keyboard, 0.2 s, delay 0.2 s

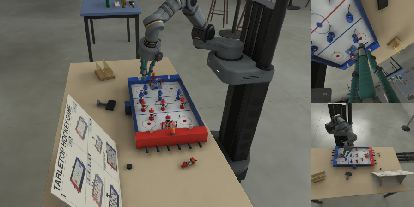R -42 594 1160, -14 94 30, -95 -4 -30, 30. Base. Camera 739, 1 55 83, 100 -1 0

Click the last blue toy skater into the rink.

> d30 f6 s1 i7 q2 l3 x8
